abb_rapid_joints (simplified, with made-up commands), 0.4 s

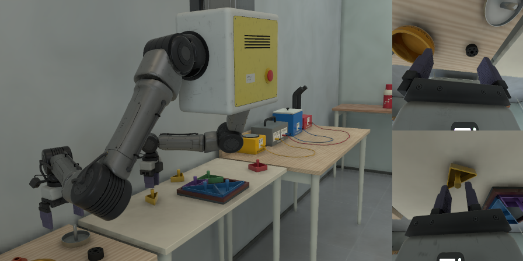R joints 22 15 -43 87 26 -93 26, 459 -114 840, 0 0 -100, 24 -97 0, 32. L joints -7 43 -9 113 41 -95 22, 346 383 905, 0 0 -100, 0 -100 0, 94. Torso joints 496. Base. Camera -602 995 1357, 59 -79 -19, -81 -59 -4
T_ROB_R: MoveAbsJ [22.2,15.3,-42.9,86.5,25.9,-93.3,26.1], v10, fine, tool0;
T_ROB_R: g_MoveTo 31.6;
T_ROB_L: MoveAbsJ [-7.2,42.9,-8.6,113.5,40.6,-94.8,21.9], v10, fine, tool0;
T_ROB_L: g_MoveTo 94.0;
Set_torso [496.3];
Set_base [0.0,0.0,0.0];

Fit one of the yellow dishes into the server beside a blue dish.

T_ROB_R: MoveAbsJ [22.0,15.1,-43.1,85.2,25.7,-92.0,25.7], v20, fine, tool0;
Set_base [0.0,0.1,0.0];
